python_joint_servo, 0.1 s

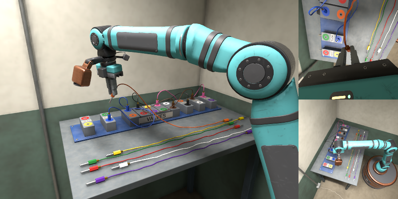R joints -21 17 72 -7 91 -90, 787 245 210, 4 -11 -99, -94 -34 0, 14. Base. Camera 8 513 452, 82 -47 -32, -50 -87 0
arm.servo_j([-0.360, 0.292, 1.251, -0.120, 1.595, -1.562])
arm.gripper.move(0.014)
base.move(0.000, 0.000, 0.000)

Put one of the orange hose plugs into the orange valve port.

arm.servo_j([-0.367, 0.287, 1.259, -0.311, 1.567, -1.652])
arm.gripper.move(0.000)
